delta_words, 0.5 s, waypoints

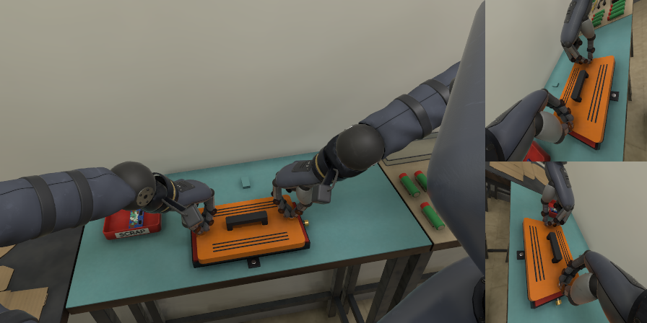R 63 554 484, -1 100 0, -84 -1 54, 0, tips 14 40 122, 23 53 124, 6 58 125, -10 43 57, -22 42 52. L -118 554 455, 0 100 1, -57 0 -82, 0, tips 16 -39 123, 23 -51 124, 7 -58 126, -10 -43 56, -22 -42 51. Base. Camera 608, -4 65 76, 100 6 0

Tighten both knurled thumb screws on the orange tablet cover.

R down 3 away 1 tipnear 1 cw 34 tipright 1 close 1t503511496i499495498m499492497r500500502l501500501 L left 2 down 3 away 2 cw 34t501482492i498506497m499513494r500500500l501500501 B500500500
